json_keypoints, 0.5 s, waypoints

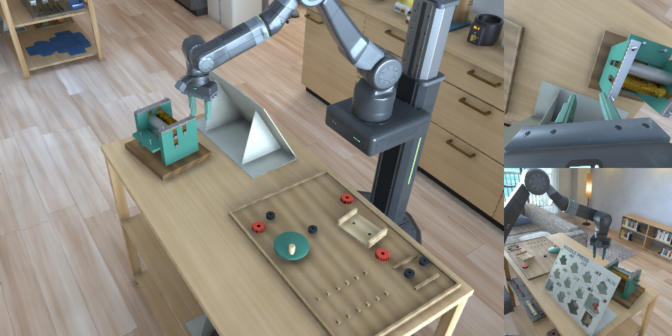R 658 -180 206, 0 0 -100, 51 -86 1, 43. Base. Camera 1235 1060 1073, -41 -66 -63, -85 53 0
{"arm": {"points": [657.3, -179.4, 326.3, 641.5, -152.7, 206.1, 673.9, -207.2, 206.5]}, "base": [0.0, 0.0, 0.000]}

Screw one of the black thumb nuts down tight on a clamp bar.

{"arm": {"points": [601.8, -7.7, 305.7, 578.6, 14.9, 185.9, 624.1, -29.4, 185.6]}, "base": [0.0, -0.1, 0.000]}
